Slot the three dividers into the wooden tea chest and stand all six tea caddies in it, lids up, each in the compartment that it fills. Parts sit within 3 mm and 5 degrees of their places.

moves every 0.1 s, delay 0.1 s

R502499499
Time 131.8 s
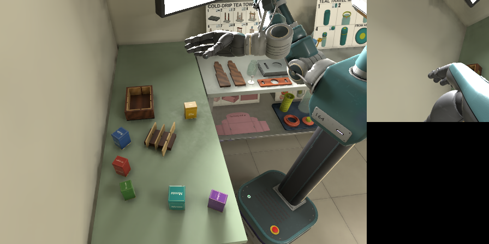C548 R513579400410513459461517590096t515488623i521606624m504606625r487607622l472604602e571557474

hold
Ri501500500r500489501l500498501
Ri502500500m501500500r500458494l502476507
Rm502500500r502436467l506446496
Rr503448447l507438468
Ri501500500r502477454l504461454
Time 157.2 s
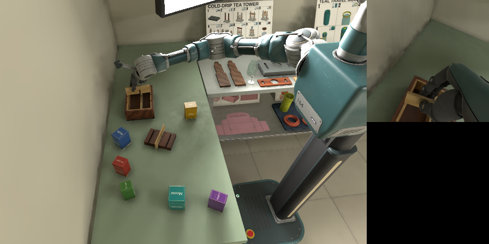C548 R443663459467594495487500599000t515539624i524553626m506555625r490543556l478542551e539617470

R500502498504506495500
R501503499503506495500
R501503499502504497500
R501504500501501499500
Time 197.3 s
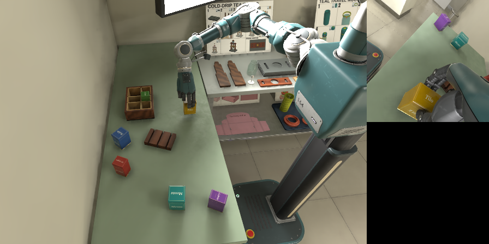C548 R508665441500600499510499401035t515523624i523573625m506573625r490540559l479539554e573599497

R473479514500523500500
R470486515500525500500
R470490515501526500500
R471490515501526500500r499501499l500501499e498497500
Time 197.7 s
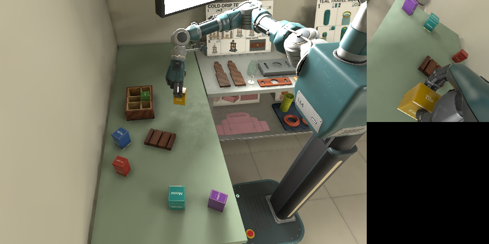C548 R496657447500600499477499403035t515523624i523573625m506573625r490541557l479540552e574597498

R471490515501526501500e497495500
R471490515501525501500e496497499
R471491515500525501500e494501498
R471491515500526501500
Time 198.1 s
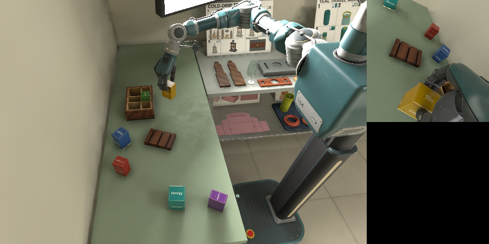C548 R483653454500600500444500417035t515523624i523573625m506573625r490542557l478541551e573596497

R470490515501526501500
R471490514501525501500
R471490514501525500500
R470490515501526500500
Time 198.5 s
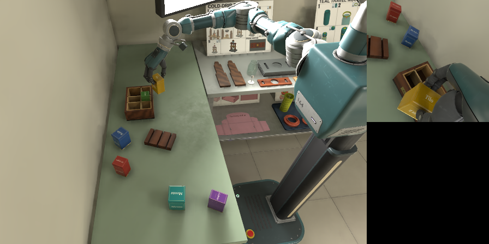C548 R469649461500600500415500447035t515523624i523573625m506573625r490542557l478541551e568597495

R471490515501526501500
R473492514500524501500
R476495512500521501500
R483504508501515501500
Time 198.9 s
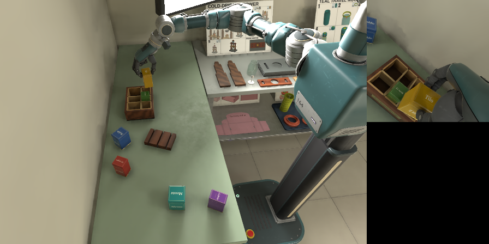C548 R458647467500600499403500476035t515523624i523573625m506573625r490542557l478541551e562598493

R491512504501509500500
R498510502501504500500
R501503500
R502499499
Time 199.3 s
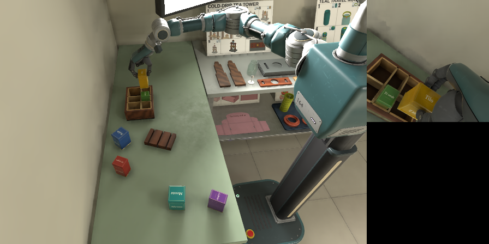C548 R454650469500600500401500487035t515523624i523573625m506573625r490542557l478541551e559599491

hold
R501500499
R502501499499500501500
R503503499
R503504499499501501500
